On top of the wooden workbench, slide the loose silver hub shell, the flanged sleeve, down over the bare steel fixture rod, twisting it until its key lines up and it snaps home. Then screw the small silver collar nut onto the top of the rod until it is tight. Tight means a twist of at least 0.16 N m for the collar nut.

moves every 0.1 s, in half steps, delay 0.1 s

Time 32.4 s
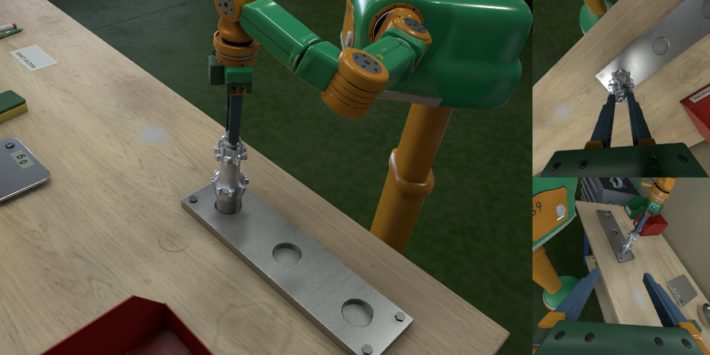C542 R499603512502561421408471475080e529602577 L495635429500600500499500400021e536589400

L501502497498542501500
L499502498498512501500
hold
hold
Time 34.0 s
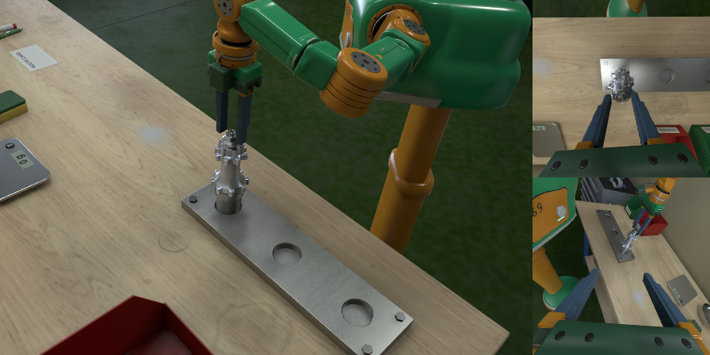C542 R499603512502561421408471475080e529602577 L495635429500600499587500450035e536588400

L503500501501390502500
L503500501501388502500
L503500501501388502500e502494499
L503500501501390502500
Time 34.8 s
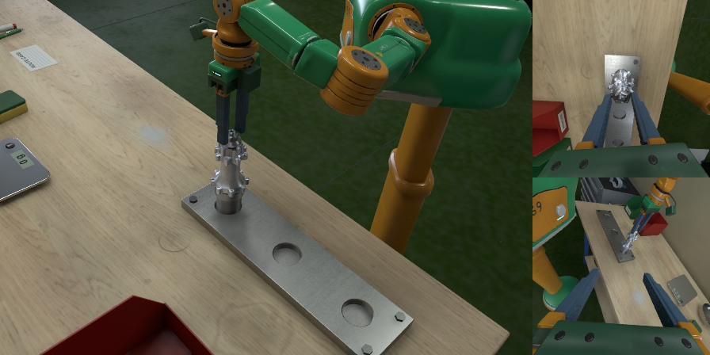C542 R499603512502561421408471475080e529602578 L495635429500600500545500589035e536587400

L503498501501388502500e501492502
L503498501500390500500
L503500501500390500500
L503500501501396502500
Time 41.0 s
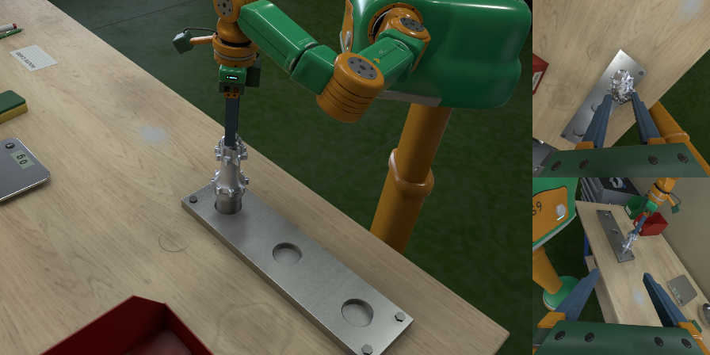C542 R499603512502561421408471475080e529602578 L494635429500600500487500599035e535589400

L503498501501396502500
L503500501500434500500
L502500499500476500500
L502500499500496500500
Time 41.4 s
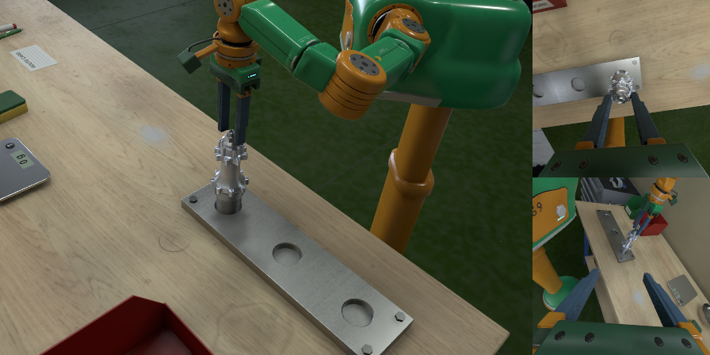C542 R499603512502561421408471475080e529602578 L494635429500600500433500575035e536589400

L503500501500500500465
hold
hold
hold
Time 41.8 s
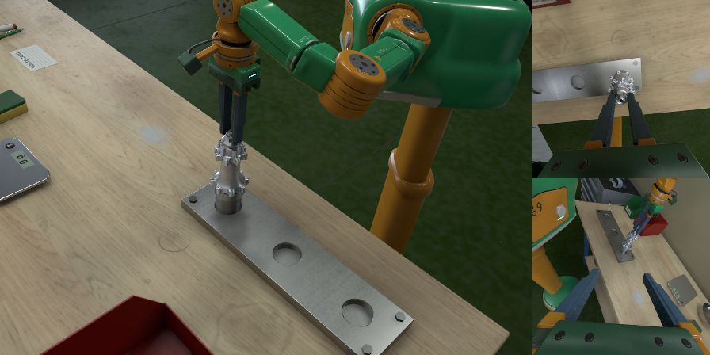C542 R499603512502561421408471475080e529602578 L494635429500600500433500574021e536589400

hold
hold
L503500501500524500500
L503504501500564500500
L503506501499594498500
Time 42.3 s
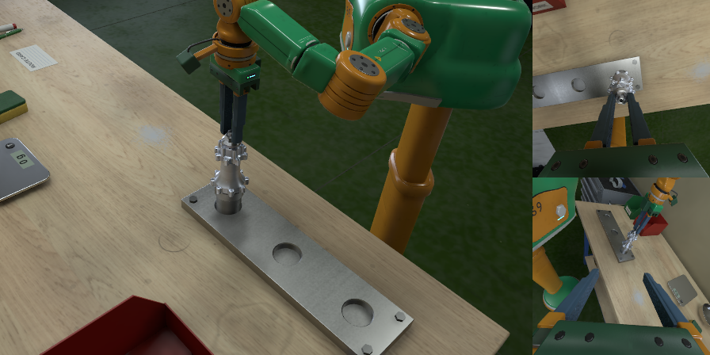C542 R499603512502561421408471475080e529602578 L494635429500600500450500586021e536589400

L503508501499604498500
L503508501499606498500
L502508499499606498500
L502508499499606498500
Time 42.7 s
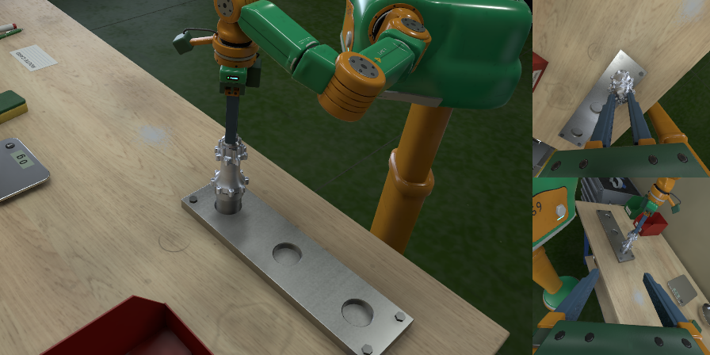C542 R499603512502561421408471475080e529602577 L494635429500600500523500597021e535590400

L504508498499606498500
L504508498499606498500
L504508498497608499500
L501506497497606499500
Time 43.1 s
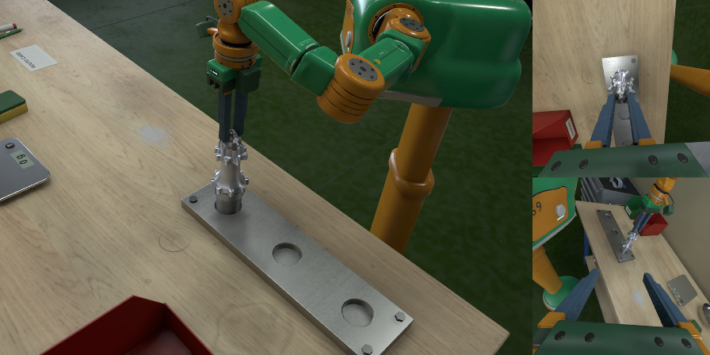C542 R499603512502561421408471475080e529602577 L495635429499600500585500553021e535591400

L501508497499606498500
L501508497499606498500
L501508497497606499500
L501508497497594499500
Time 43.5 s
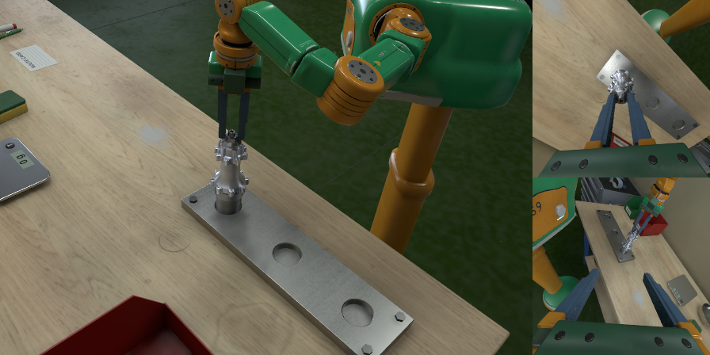C542 R499603512502561421408471475080e529602577 L495635429499600500598501479021e535592400

L500508496499574498500
L500508496499558498500
L501508497497552499500
L501508497497550499500
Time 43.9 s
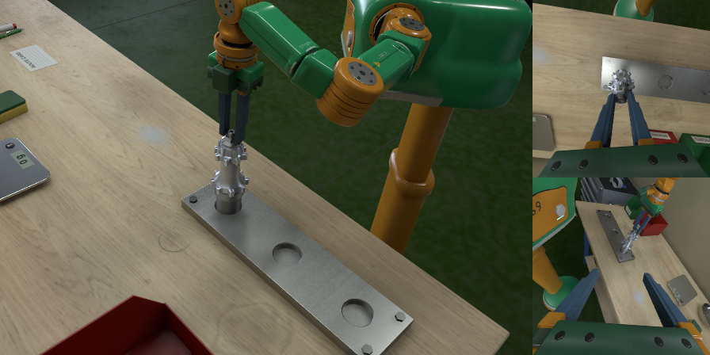C542 R499603513502561421408471475080e529602577 L495636429499600500578501437021e535592400

L498508496499550498500
L498508496499552498500
L499510498499552498500
L501508497499550498500
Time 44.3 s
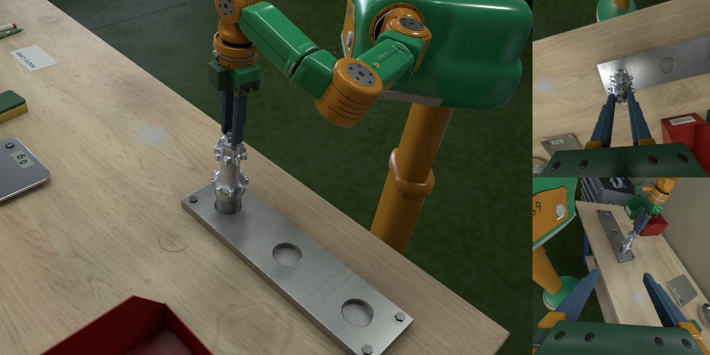C542 R500603513502561421408471475080e529602577 L495636429500600500550500413021e534593400

L499508498499550498500
L499510498499552498500
L499510498500552500500
L500508500500544500500
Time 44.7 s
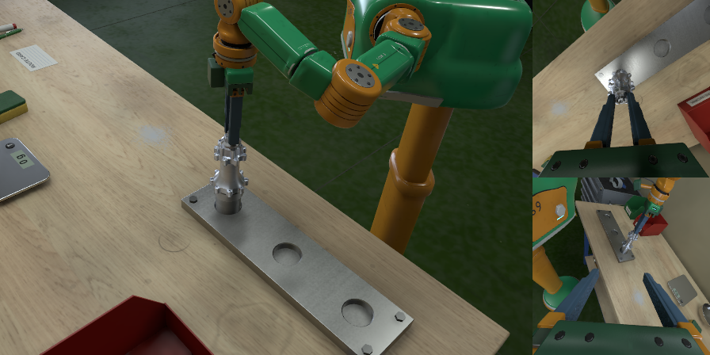C542 R499603512502561421408471475080e529602577 L495636429500600500515500401021e534593400

L500500500500488500500
hold
hold
hold
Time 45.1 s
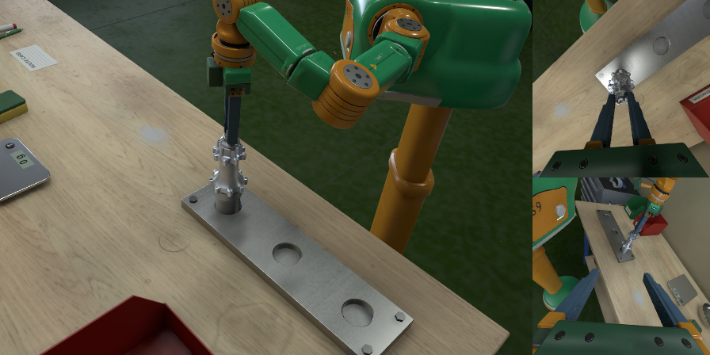C542 R499603512502561421408471475080e529602577 L494636429500600500520500402021e534593400

hold
L503502497500500500500
L501506497500506500500
L502512499500512500500
L501514497500514500500
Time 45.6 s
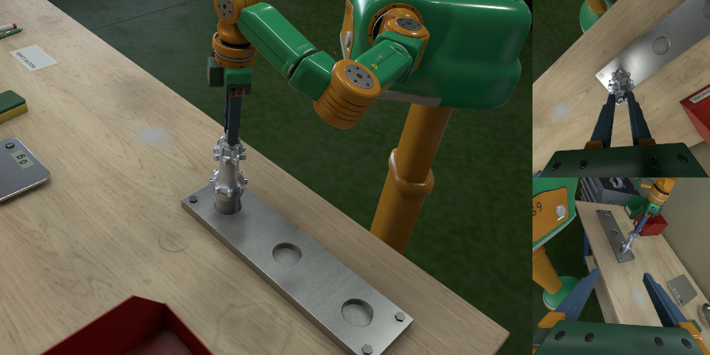C542 R499603513502561421408471475080e529602577 L495636429499600500518500402021e534593400

L501514497499514498500
L501514497499514498500
L501514497501514497500
L501512497501510497500
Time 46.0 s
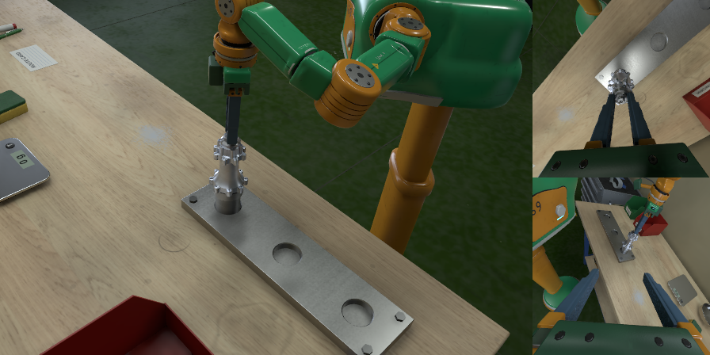C542 R499603513502561421408471475080e529602577 L495636429499600500509500400021e534593400

hold
hold
L503508497
L503504497500502500521
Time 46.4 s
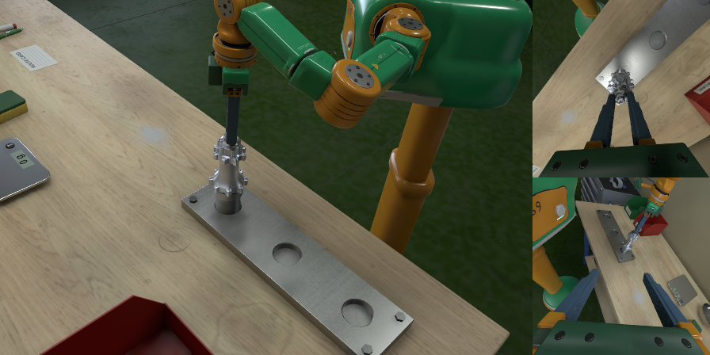C542 R499603513502561421408471475080e529602577 L495636429500600500507500400021e534593400

L501502497
hold
L504498500
L507496501500502500504
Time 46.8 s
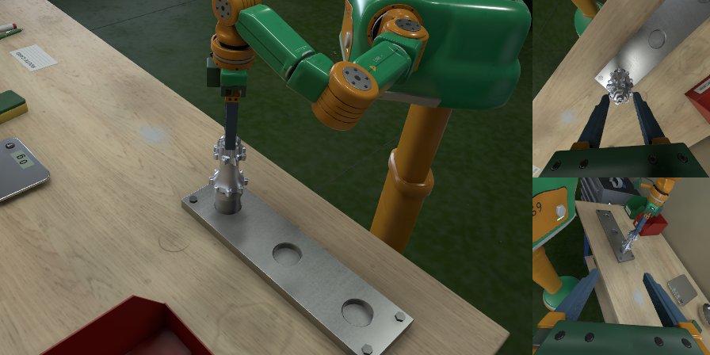C542 R499603512502561421408471475080e529602578 L494636429500600500506500400042e534593400

L505496502
L503494501500500500507
L501474502e499480503
L501454502499500503506e500466504
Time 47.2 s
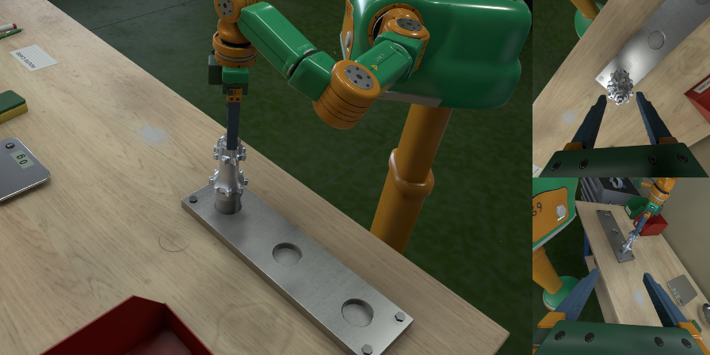C542 R499603512502561421408471475080e529602578 L494633429500600500506500400053e534592400

L503442501497500512500e509462501
L503440501493500520505e518464497
L504446500494500527500
L503452501492500527504
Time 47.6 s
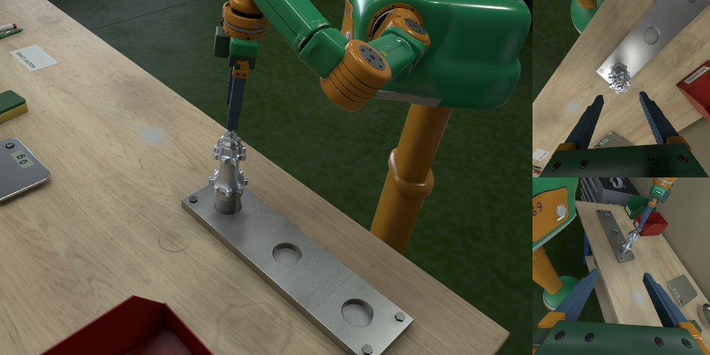C542 R499603512502561421408471475080e529602578 L494621429486599497506498400064e538584400

L501458502491500525500
L501464502494500522500
L503470501495500519500
L502476499496500515500
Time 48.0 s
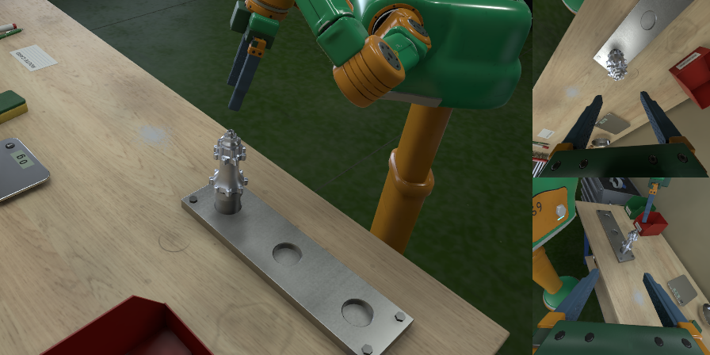C542 R499603512502561421408471475080e529602577 L494613429469595492507494400068e541583399

hold
L503496501499500503503
hold
hold
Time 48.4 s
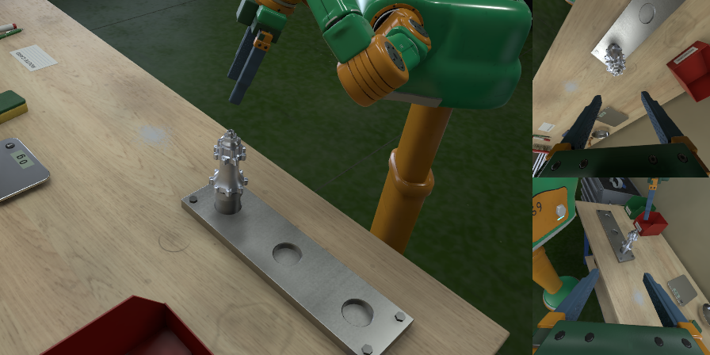C542 R499603512502561421408471475080e529602578 L494611429465593491507493400071e541582399

hold
hold
hold
hold
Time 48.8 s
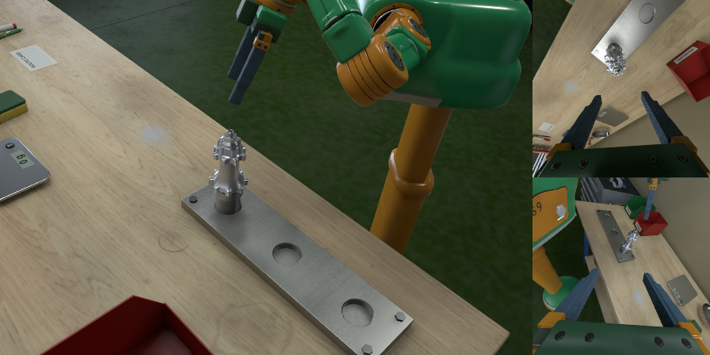C542 R499603512502561421408471475080e529602578 L494611429466593491507493400071e541582399

hold
hold
hold
hold
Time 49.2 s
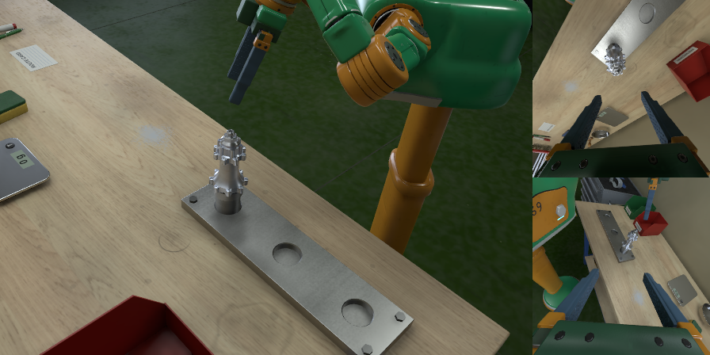C542 R499603512502561421408471475080e529602578 L494611429466593491507493400071e541582399

done
